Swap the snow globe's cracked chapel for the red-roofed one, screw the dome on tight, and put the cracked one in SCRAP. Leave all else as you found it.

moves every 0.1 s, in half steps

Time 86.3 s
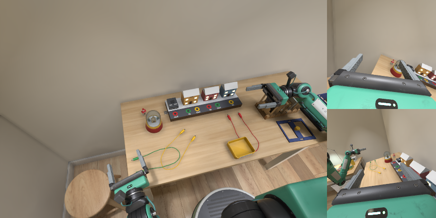C554 R602649376401508487488511599110e725688336 L461656306460508591590483541110e527718209

R501498497 L501498497
R501496497 L501496497
R502488499e500490500 L502488499e498490501
R502476499e500478500 L502476499e501478502
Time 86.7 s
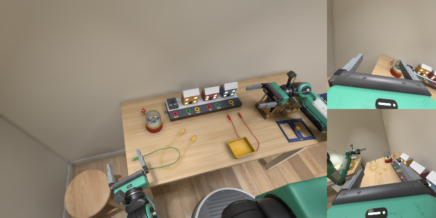C554 R602647376401508487488511599110e725688337 L461654306460508591590483541110e526717209

R502464499e499466498 L502464499e503466501
R501458497e498460501 L501458497e500460500
R501448497e499454503 L501448497e492456503
R501446497e499452506 L501446497e490456504
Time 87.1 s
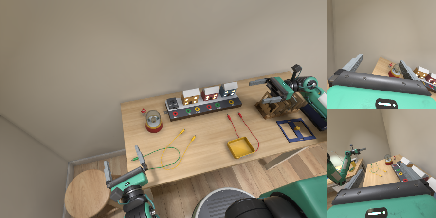C554 R602638376401508487488511599110e725679337 L461644306460508591590483541110e526709209

R502448499e499454503 L502448499e492456503
R502454499e498456501 L502454499e497456502
R502454499e498456501 L502454499e498456501
R501454497e498458501 L501456497e500458500
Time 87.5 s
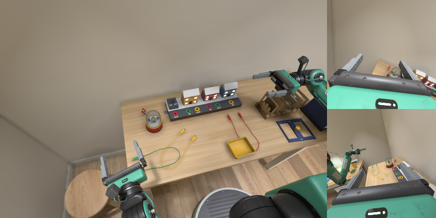C554 R602628376401508487488511599110e725669337 L461635306460508591590483541110e525699209

R501458497e500458500 L501458497e501458502
R501458497e500458500 L501458497e501458502
R502458499e499458498 L502456499e501458502
R502456499e497458499 L501456497e500458500
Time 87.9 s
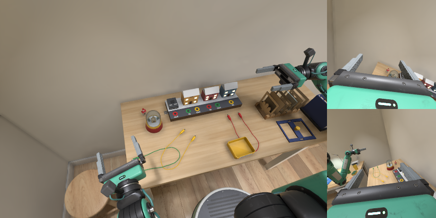C554 R602619376401508487488511599110e725660337 L461626306460508591590483541110e525690209

R501456497e498458501 L501456497e498458501
R501454497e498458501 L501454497e498458501
R501456497e500458500 L502456499e499458503
R502454499e500456500 L502454499e498456501
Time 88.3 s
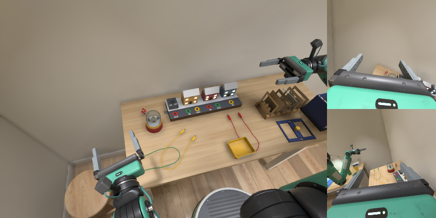C554 R602610376401508487488511599110e724651337 L461617306460508591590483541110e525681209

R502456499e500458500 L501456497e500458500
R501458497e499460498 L501458497e501458502
R501458497e499458498 L501458497e501458502
R502458496e499458498 L502458499e503458501
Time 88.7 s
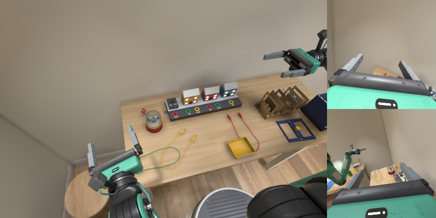C554 R602601376401508487488511599110e724642337 L461608306460508591590483541110e525672209

R503462498e501460497 L501462497e506458499
R501472497e500468496 L502472496e511464498
R501484497e499482498 L502484496e507480500
L502492499e501494502
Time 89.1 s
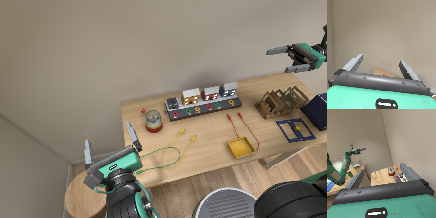C554 R602596376401508487488511599110e725636336 L461603306460508591590483541110e527665209

hold
hold
hold
hold
B500503501
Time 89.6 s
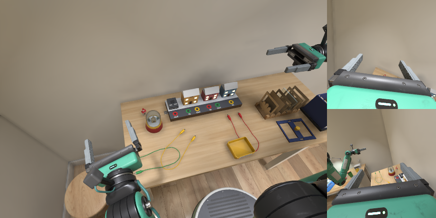C554 R602596376401508487488511599110e725636336 L461603306460508591590483541110e527665209

B500514504
B501530509
B501545514
B501553517
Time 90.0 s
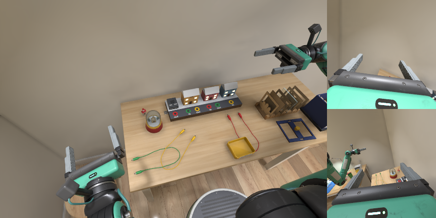C554 R585596373402507484485511598110e711636337 L446603299457508590589484543110e517665205

B501553517
B501547515
R514498500 B501536511
B501519506
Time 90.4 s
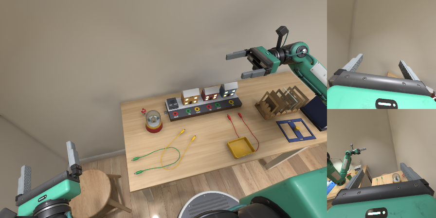C554 R560596368402508481482511598110e688636338 L424604289454508588587483547110e499665197

hold
hold
hold
hold
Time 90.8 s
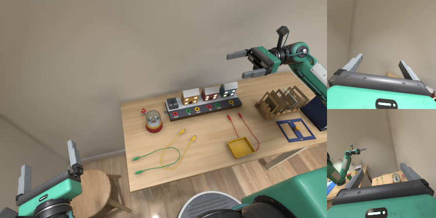C554 R562596369402507481481511598110e686636338 L426603289454508588587484547110e498665197

hold
hold
hold
hold
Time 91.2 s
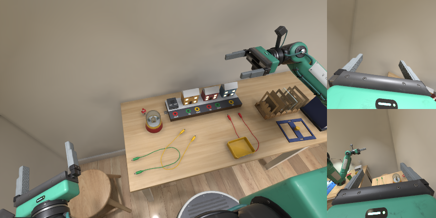C554 R560596369402508480481511598110e686636338 L425603289454508588587483547110e498665197

Re504494502
R501498497e524466511
Re542438521
Re547424522
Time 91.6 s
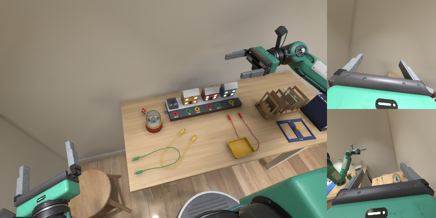C554 R560596369402508480481511598110e691629340 L425603289454508588587483547110e498665197

Re540426520
Re535428518
Re527434516
Re521436515
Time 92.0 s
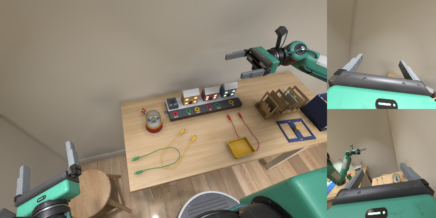C554 R560596369402508481481511598110e698614344 L425603289454508588587483547110e498665197

Re518436514
R503498498e515440512
Re514440510
hold
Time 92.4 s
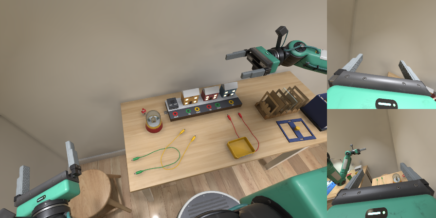C554 R561596369402508481482511598110e702601346 L425603289454508588587483547110e498665197

hold
hold
R498500497 L503500501500502500488
R485516495500506500500 L512510516493506497500
R470534493501510497500 L524520535484512493500
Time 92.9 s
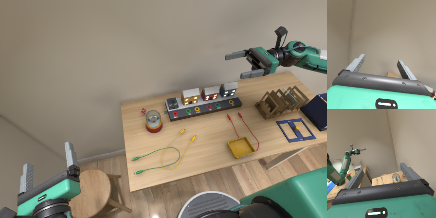C554 R560598369402508482483511598110e701600347 L426604290455510589587483546098e497665197

R457548492504514495500 L535530552477518493500
R451552493504518495500 L540538560474520493500
R445558492503520493500 L542540563471522492500
R444562490502520492500 L544540562469522491500
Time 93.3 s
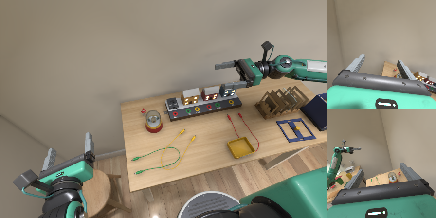C554 R549609367401512494495509599110e695599352 L434612303469528591592486536098e485661196

R444562490503520493500 L544540560470522493500
R443564488503520493500 L545540561468524494500
R444564490502522492500e421450547 L546540563469524496500
R445564492502522492500e413462542 L545540561469522496500
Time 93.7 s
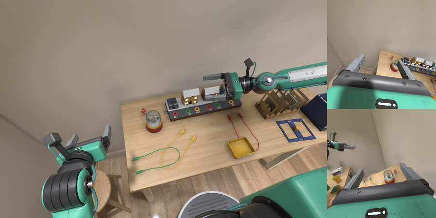C554 R537622366402517509510507599110e681590361 L443621316485550586597489523098e468653201

R445566492502522492500e406476538 L546542559470522497500
R447564491500520493500 L548540557470522497500
R448562492500520493500 L547540556469520500500
R447564491500522493500 L547540556469520500500
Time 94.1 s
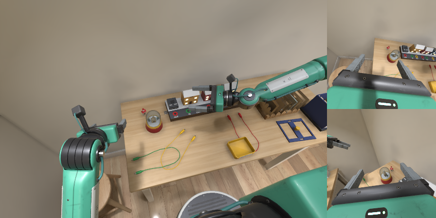C554 R525637364405522523525506597110e662588367 L452630329498568574599491511098e451643211

R447564491502522492500 L547540556469522500500
R449564490499520491500 L546540554471522502500
R448564488499520491500 L546540554470520505500e461470600
R449564490500522493500 L546540554470520505500e481490609
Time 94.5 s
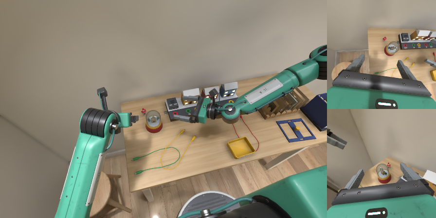C554 R513651363411527538540504592110e642595368 L461640340507583556600494498098e439634228

R449564490499522494500 L547540556470520505500e496502614
R449564490499520494500 L547542553470520505500e510510614
R451564490497520492500 L546542551471520506500e521514612
R456568490499522491500 L546542551472520508500e529514611
